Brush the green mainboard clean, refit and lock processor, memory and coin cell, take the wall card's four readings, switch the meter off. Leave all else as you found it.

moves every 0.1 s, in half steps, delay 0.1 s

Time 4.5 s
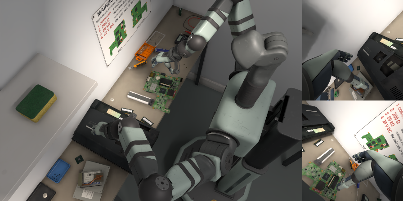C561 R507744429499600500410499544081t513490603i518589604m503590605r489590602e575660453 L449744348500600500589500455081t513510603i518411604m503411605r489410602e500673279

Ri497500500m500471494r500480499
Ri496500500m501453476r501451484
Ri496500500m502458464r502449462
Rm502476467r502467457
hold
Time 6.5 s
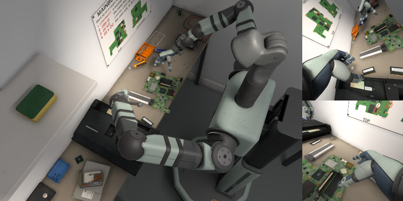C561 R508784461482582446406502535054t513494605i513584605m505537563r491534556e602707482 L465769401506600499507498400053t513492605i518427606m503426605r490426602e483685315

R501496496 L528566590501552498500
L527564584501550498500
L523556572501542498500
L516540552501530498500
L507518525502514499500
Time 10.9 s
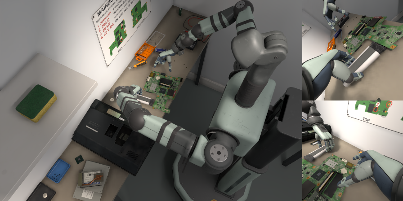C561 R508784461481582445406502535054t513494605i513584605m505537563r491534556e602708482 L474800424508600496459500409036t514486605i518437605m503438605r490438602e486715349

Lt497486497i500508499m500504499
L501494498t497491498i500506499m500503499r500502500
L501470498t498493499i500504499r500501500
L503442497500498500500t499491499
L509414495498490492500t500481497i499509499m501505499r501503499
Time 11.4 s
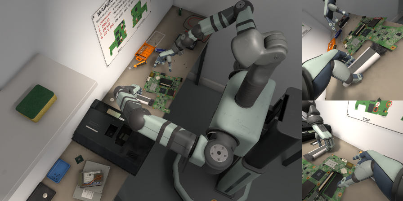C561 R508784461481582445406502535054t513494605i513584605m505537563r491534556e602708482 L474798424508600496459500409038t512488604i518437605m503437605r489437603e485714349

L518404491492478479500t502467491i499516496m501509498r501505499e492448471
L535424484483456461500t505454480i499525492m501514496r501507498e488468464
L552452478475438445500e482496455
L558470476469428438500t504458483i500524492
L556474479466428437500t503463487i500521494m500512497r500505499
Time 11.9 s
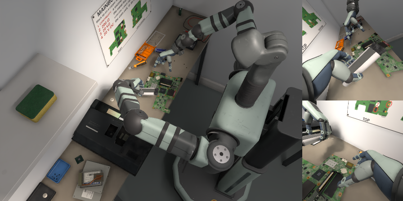C561 R508784461481582445406502535054t513494605i513584605m505537563r491534556e602708482 L482779422535593491488495401036t512486604i517438605m504437605r490437602e482703340

L557478481464428435500t502470491i500517496m500510498r500504499
L553480482464428435500t501478494i499512497m500507498r500503500
L549482483462428436500t500483496i499509498m500506498r500502500
R500498494 L545484482460430436500t500487498i500507499m500505499
R489504468 L543488482458430435500t500490499i500506499m500504499r500502500
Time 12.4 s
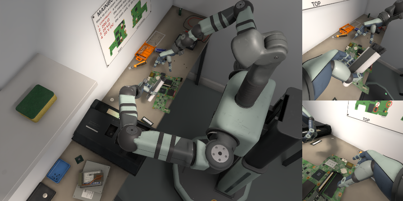C561 R508784461481582445406502535054t513494605i513584605m505537563r491534556e602708482 L498772417582557506537455419037t513487604i517437605m504437605r489437602e478708327

R479510437 L539492481456430435500t500486498i500507499
R469514413 L534496479456432437500t501479496i500511498m500506499r501503499
R467518407e431506496 L529498476456432437500t502469491i500516496m500509497r501504499e499542457
R477534430 L528500472454432438500t503463488i499520495m500512497r501505499e502540454
R489546457 L525502470452432438500t503465488e503536458
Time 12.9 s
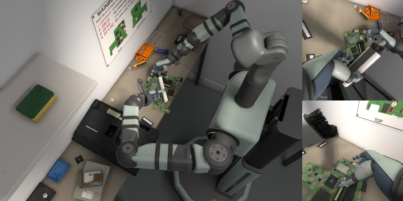C561 R502787445482582446406502535054t513494605i513584605m505537563r491534556e590708482 L507769414586516548533410471037t513487605i518438605m504437605r490437602e476718316

R496532485 L522502467451432441500t502467489i499519495m500511497
R500512494 L521506461451432441500t502470491i500517496m500510497r500504499
L518510458454434444500t500476494i500514497m501508498r500503499
L516516459458440451500t500481496i500511498m501506498r500502500
R500498500 L511536470472460466500t499486497i500509498m501505498r500501500
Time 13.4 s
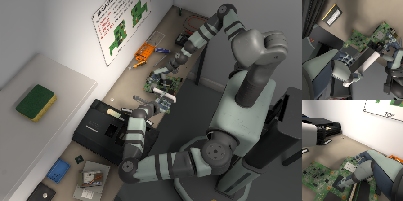C561 R500794439481582445406502535054t513494605i513584605m505537563r491534556e584711481 L512771406549509587481404520036t513486605i517437605m503437606r490438602e478725303

L505552486487482483500t499489498i500507499m500504499
L501538496t499490499i500506499
L501514498498498501500t499484498i500509499m500505499
Lt501473494i500514497m500508498r500503499
Lt503462487i500521494m500512497r500505499
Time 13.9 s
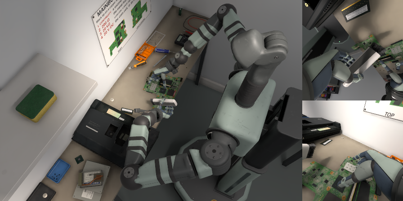C561 R500794440481582445406502535054t513494605i513584605m505537563r491534556e584711481 L512779403533515593462412528038t513487605i517437605m503437605r490437602e479729300

R502500499 Lt502465488i500520494
R502512499 Lt502468490i499518495m501511497r500504499
R502526499 L500498500t501471492i499516496m501510497
R504532499 Lt501477494i499513497m500508498r500503500
R504530499 Lt500482496i500510498m500506498r500502500
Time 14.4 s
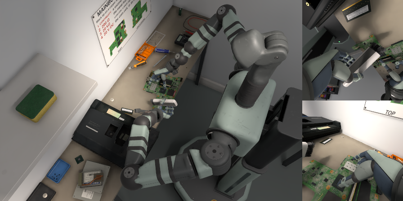C561 R500796440481582445406502535054t513494605i513584605m505537563r491534556e583713481 L512779402533515593462412528036t513486605i517438605m504437606r489437602e479729300

R504520499 Lt500486498i500508499m500505499r501501500
Lt500489498i500506499m500504499
hold
Lt500484497i500508498m500505498
Ri499499500 Lt501476495i500513497m500507498r500502500
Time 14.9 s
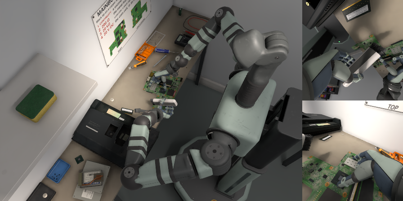C561 R501800440481582445406501535054t513494605i513585605m505537563r491534556e581715481 L512779402533515593462412528038t513487605i518437606m503437606r490437602e479729300

R502506499t499500500 Lt502466490i499518495m501510497r500504499
R502508499i498499500 Lt503461486i499522494m501512497r500505499
Lm501512496
Lt503464487i500521494
Lt502468490i500519495m500511497r500504499
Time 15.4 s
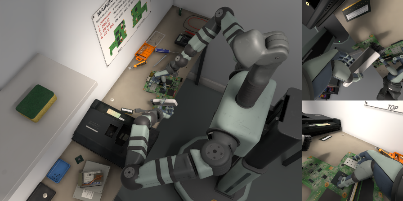C561 R500800440480581445406501535055t513493604i514584605m505537563r491534556e581715481 L512779402533515593462412528036t513486605i517437605m504437605r490437602e479729300

Rt498501500 Lt501475493i500515496m500509497r500503500
Rt498502500 L499502498t499483496i500511498m500506498r500502500
Ri497500500 L499512498500500506500t499487498i500508499m500505499r500501500
L499526496499500513500t499490498i500506499m500504499
L501536498t499488498e503522505
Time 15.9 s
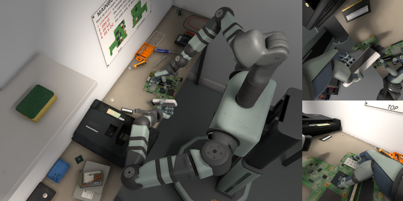C561 R500800440480581445406500535054t513493604i513584605m505537563r491534556e581715481 L512780402533516593464411528037t513487605i518437605m504437605r490437602e479730301

Rt498502500 L501542498t500483497i500509498m500505499
L503536497t501474494i499514497m500508498r500503499
L507524496t503463488i499520495m500511497r500505499
Rt498503501 L517512493t503462487i499521494m500512496
L523506492t504463487i500520494
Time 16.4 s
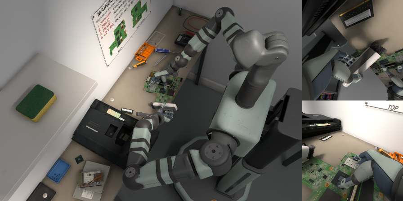C561 R500800440480581445406501534055t513493604i513584605m505537563r491534556e581716481 L513789402532517593467410528037t511487604i517438605m503438605r489437602e480735301

L522502490t505466490i500517495m501510497r500504499
L522498490t505471492i500514496m501509497
L522498490t505477495i499510498m500507498r500503500
L525498491t505482497i499507499m500505499r500502500
Ri497500499 L523498492t504486498i499505499m500504499r500501500
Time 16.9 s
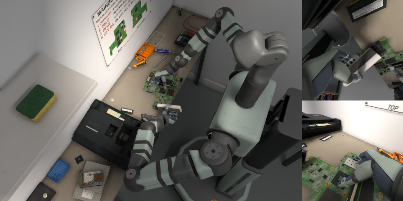C561 R500800440481581445406501534054t513494604i513584605m505537563r491534556e581715481 L518790400532517593467410528037t511487605i518439605m504438605r489437602e480736300

L524500489t504489499i500504499m500503499
L522502490t503489499
L525502491500502500500t504483498i500507499m500505499
Rt497503501 L523498492t505472493i499512497m500507498r500503499
L523496492t506461486i499519494m500511496r500505499
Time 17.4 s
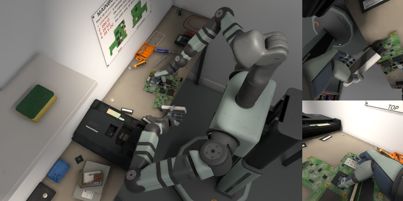C561 R500800440481581445406501534054t513493604i512584605m505537563r491534556e581715481 L524790397532517593468410528038t512488605i518438605m504438605r489437602e481737299

L523498492t506460485i499520494m500512496
Rt499504501i499501500 L525500491t506463487
Rt500510502i500493502m500500498r500500499 L525500491t505466489i499518495m500511497e505514497
Rt500517503i500485503m500500497r500500497 L522500490t505472492i499515497m500509498r501504499
Rt500520503i500481503 L522502490t504478495i500511498m500507498r500503500
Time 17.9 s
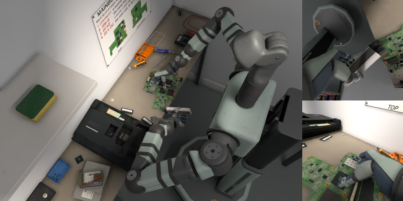C561 R500800440481581445406501534054t513494605i513584605m505537562r491534556e581715481 L530789395533517593468409528036t513487605i517438605m504438605r489437602e481738298

Rm500500497 L522500490t504483497i500508499m500505499r500502500
Rm500500497r500500498 L517482493t503487498i500506499m500504499r500501500
Ri500483502r500500498 L512462497t503489498i499504499m500503499
Rt500524502i500479501m500500497r500500498 L504454499t500490499i500506499r500501500
Rt500526502i500478501r500500498 L498460501t499484497i500510498m500505498r500502500
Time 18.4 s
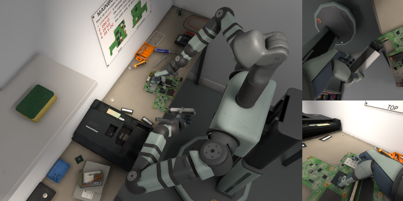C561 R500800440480581445406500535052t513494605i514581606m505537558r491534552e581716481 L535786393532517593468410528038t515487605i517437605m504437605r489437602e481738298

Ri499477501m500500497r500500498 L472474512t500473493i500516496m500509497r500503499
Rt499522502i499480501r500501498 L442488524t502461485i500523493m500513496r501505499
Rt499517502i498484502m500500498r500501498 L427498530t503458483i499525492m500513496r501506499e496488501
Rt500514502i498488502m500501498r500501498 L427504528i499524492
Rt500508501i498495500 L427510528t501462485i500523493r500505499
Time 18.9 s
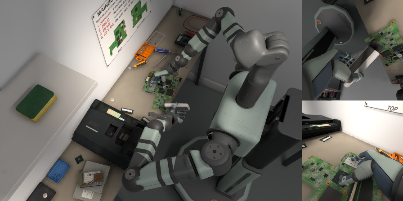C561 R500800440480581445406500535046t513498606i515577607m505537554r491535549e581715481 L525780397533517593468410528036t515486604i517437605m503438605r490438602e479732299

Rt500509501r500501499 L431516527t499467489i501520495m501510497r500504499
Rt500511502i498493501 L457528518t497475493i501516496m501508498r500503500
Rt500511502 L487540506t496481496i500512498m501506499r500502500
Rt500510502i498495501 L506536498t495486497i500509498m500505499r500501500
Rt500514502i498490501 L511526495t496489498i500507499m500504499
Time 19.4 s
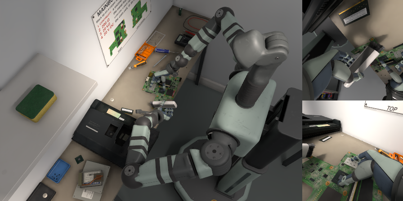C561 R500800440479581445406500535047t513497606i516577607m505538553r491536547e582716481 L512786403533517593468410528037t515486605i518437605m503438605r489438603e479732302

Rt500515502i498488501 L515512494t497491499i500505499m500503499
Rt500516502 L520504490t500485498i500507499m500504499
L522500490t503475494i500511497m501507498r501504499
L522500490t504463488i499518495m501511497r501505499
L525500491t505459485i499521494m500512496r501506498e504512493
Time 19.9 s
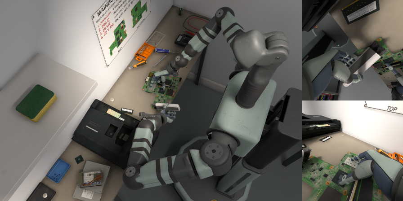C561 R500800440479581445406500535046t513498606i516577607m505538553r491536547e582716481 L516790401533517593468410528037t511488604i518438605m503438605r489437603e480735301

L525498491
L522498490t505462487i500520495
L522500490t504467490i500517496m501510497r500504499
L522502490t504474494i500513497m501508498r500503500
L521502492t503480496i499509498m500506499r500502500
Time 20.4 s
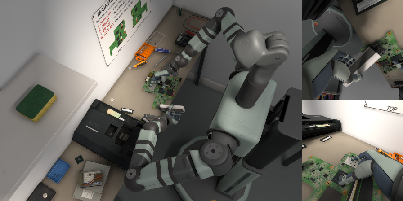C561 R500800440479581445406500535046t513498606i516577607m505538553r491536547e582716481 L522789399532517593468410528036t511487605i518439605m503438605r490437602e481736300

L513500494t503485498i500507499m500504499
Lt503488498i500505499r500502499
Lt503490499i500504499m500503499
Lt503484498i499506499m500504499
Lt503475495i499511498m500507499
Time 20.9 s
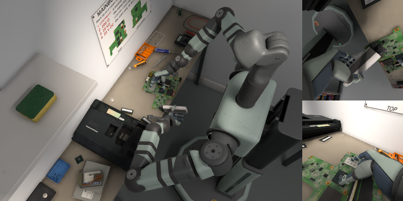C561 R500800440479581445406500535046t513498606i516577607m505538553r491536547e582716481 L525790398533517593468410528038t512488605i518438605m504438605r490437602e481737300

Lt505464488i499518495m500510497r500503500
L499502502t506460485i500521494m500512496r500505499
L499504502t505463487i500520494r500505499
Lt505466489i500518495m500511496
Lt505472492i499515496m500509497r500504499
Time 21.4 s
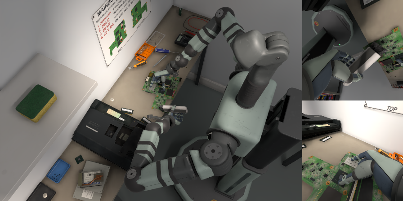C561 R500800440479581445406500535046t513498606i516577607m505538553r491536547e582716481 L525790398533517593468409528036t512486605i518438605m504438605r490437602e481737300

Lt505478495i499510498m500507498r500502500
Lt505483497i499507499m500505499
L506500498t504488498i499504499m500504499r500501500
L513498494t504490499i500503499m500503499
L521498492t504489499i500504499
L522498490t504482497i500508499m500505499r500502500
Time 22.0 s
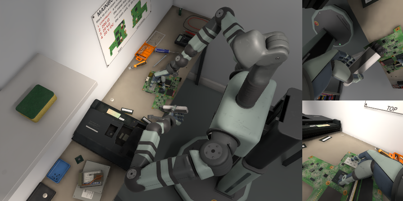C561 R500800440479581445406500535046t513498606i516577607m505538553r491536547e582716481 L526790398533517593468409528038t512488605i517438605m504437605r490436602e481737300

L525498491t505469492i499515497m500509498r500504499
L523500492t506457483i499523493m500513496r500506499
L523500492t506456481i499523492m500514495
L522502490t506460484i500522493m500513496
L520492490t505464488i500519495m500511497r500505499
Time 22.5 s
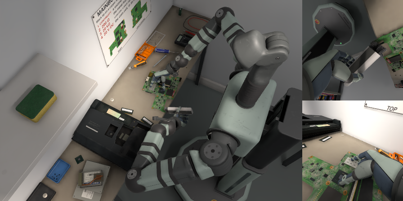C561 R500800440479581445406500535046t513498606i516577607m505538553r491536547e582716481 L532790396532517593468409528036t513486605i517438605m504438605r490437602e481739300

L515472494t505471491i500515496m500509497r500504499
L508458498t501479495i499512497m500507498r500502500
L502456499t498484497i500509498m500505498r500501500e492480502
L483466507t497488498i500508499m500504499
L455482518t496491499i500506499m500504499r500501500
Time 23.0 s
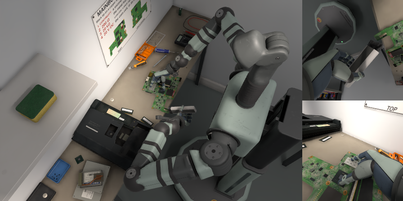C561 R500800440479581445406500535046t513498606i516577607m505538553r491536547e582716481 L535783394533517593468410528037t517486605i517437605m503438605r489438602e480735300

L433496528t497488498i500507499
L427502530t499480496i500510498m500506498
L427506530t501470491i500516496m501509497r500503499
L427510528t502460485i500522493m501512496r500505499
L444522521
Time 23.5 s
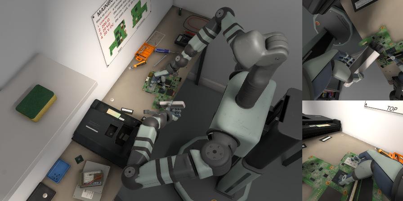C561 R500800440480581445406500535046t513498606i516577607m505538553r491536547e582716481 L520781401533517593468410528037t514487605i517438605m503438605r489438602e479731301

L472536510t502462486e505522509
L498540501t501465488i499520494
L509532495t500471492i499517496m500510498r501504499
L513520494t499478495i500513497m500507498r501503499
L518510491t499483497i500509499m500506499r501502500
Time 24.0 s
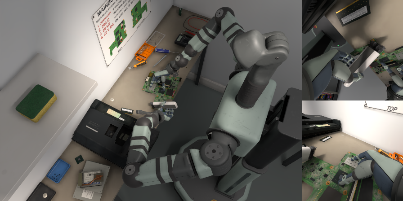C561 R500800440479581445406500535046t513498606i516577607m505538553r491536547e582716481 L513789404533517593468410528036t513486605i517438605m504438605r489438602e480734303

L522502490t501486498i500506499m500505499r500502500
L523498492t502489498i500504499m500504499r500501500
L523498492t502490499m500503499
L522498490t502484498i500506499m500505499r500502499
L522498490t503475495i499512498m500508498r500503499
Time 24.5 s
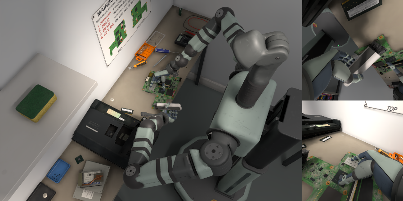C561 R500800440479581445406500535046t513498606i516577607m505538553r491536547e582716481 L518790402533517593468410528038t512488605i518438605m504437605r490436603e480736302

L523500492t504462487i499520495m500512496r500505499
L523502492t505458483i499523493m500514495r500506499
L522502490t505460485i500521494m500513496
L524500489t505464487i500519494m500512496r500505499
L525498491t504469491i500516496m500510497r500504499
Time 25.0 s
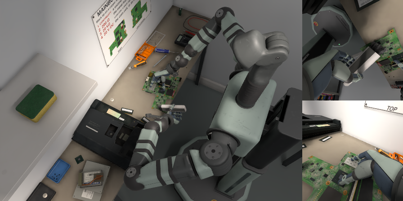C561 R500800440479581445406500535046t513498606i516577607m505538553r491536547e582716481 L524790399532517593468409528036t512486605i518439605m503438605r489437602e480737301

L523498492t504477495i499512498m500508498r500503500
L523498492t503482497i499508499m500506499r500502500
L522500490t502486498i499506499m500505499
L522500490t502489499i499505499m500504499
L523500492t502491499i500504499m500503499r500501500
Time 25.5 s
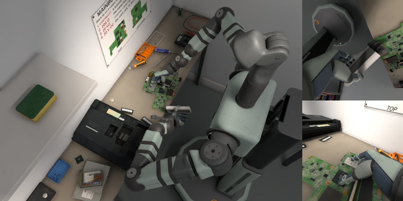C561 R500800440479581445406500535046t513498606i516577607m505538553r491536547e582716481 L530790397532517593468410528038t513488605i517438606m503437605r489437602e481738301

L523502492t502486498i500506499m500504499e504514499
L519492493t502478496i500510498m500506498r500502500
L515472494t503469491i500515496m500509497r500504499
L508456498t503463487i499520494m500512496r500505499
L504456499t503465488
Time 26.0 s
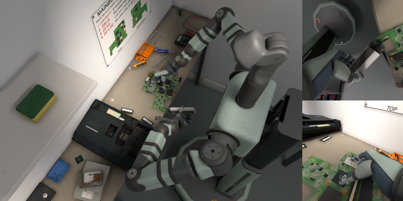C561 R500800440480581445406500535046t513498606i516577607m505538553r491536547e582716481 L535787395533517593468410528037t514487605i517438605m503438605r489437602e481738301

L486466508t502468490i500519495m501511497
L457482524502500499500t500471491i501518495m501510497
L435496534504498499500t498476494i501515497m501508498r501503500
L429502538t497482496i500511498m500506498r501502500e499498504
L446504529502498499500t497486498i500508499m500505499
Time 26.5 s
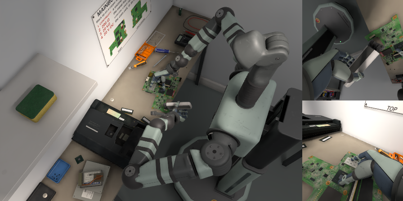C561 R500800440480581445406500535046t513498606i516577607m505538553r491536547e582716481 L528781399532516593467410527036t515486605i518438605m503438605r489438602e479732302

L475502513t498489498i500507499m500504499r500502499
Lt498489498i500506499
L499500498t499484498i499508499m501505499
Lt500476495i499512497m501507498
L486504508t502465489i499518495m500510497r500504500
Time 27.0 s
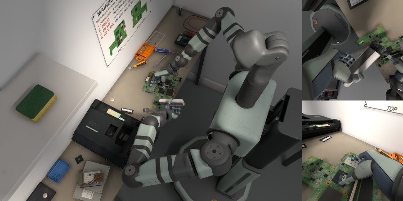C561 R500800440479581445406500535046t513498606i516577607m505538553r491536547e582716481 L521781403531515594467409526038t513488605i518438606m503438605r489438602e479732303

L459510523502500499500t502464488i500520494m500511496
L453520525t502466489i500519495m500511497
L473534514t501469490i500518495r501505499
L496538501t501472492i500515496m500509497
L507532496t500478495i500512497m500507498r500504499
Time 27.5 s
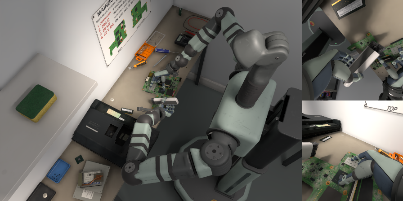C561 R500800440480581445406500535046t513498606i516577607m505538553r491536547e582715481 L513785407532514594467409525036t513486605i517438605m503438605r489438603e479733305

L515520494t499483497i500510498m500506499r500502499
L521508492t499486498i500508499m501505499
L524502489t501486498i500506499r500502500
L524500489t502486498i500505499m500504499r500501500
L524500489t502480496i500508498m500505498r500502500
